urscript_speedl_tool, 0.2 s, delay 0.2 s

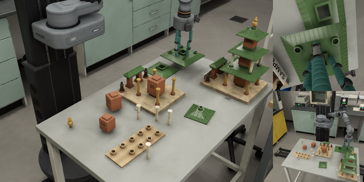R 235 763 1478, 1 100 1, -96 0 27, 52. Camera 856, 0 57 82, 100 0 0

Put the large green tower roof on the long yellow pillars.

speedl(in_tool([0.258, 0.055, -0.101, -0.01, 0.00, -0.05]), a=5)
rq_move(164)
